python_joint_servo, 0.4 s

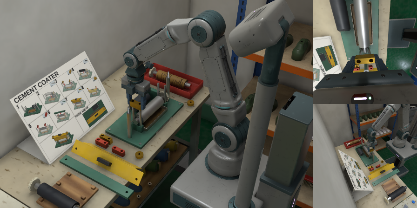R joints 5 16 6 116 -3 48 90, 486 2 159, 0 0 -100, -100 -4 0, 56. Torso joints 484. Base. Camera -352 1030 1208, 46 -64 -62, -81 -59 1
arm.servo_j([0.090, 0.280, 0.110, 2.027, -0.044, 0.839, 1.574])
arm.gripper.move(0.056)
torso.move(0.484)
base.move(0.000, 0.000, 0.000)

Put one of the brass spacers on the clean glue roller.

arm.servo_j([0.076, 0.364, 0.098, 2.075, -0.056, 0.706, 1.586])
arm.gripper.move(0.050)
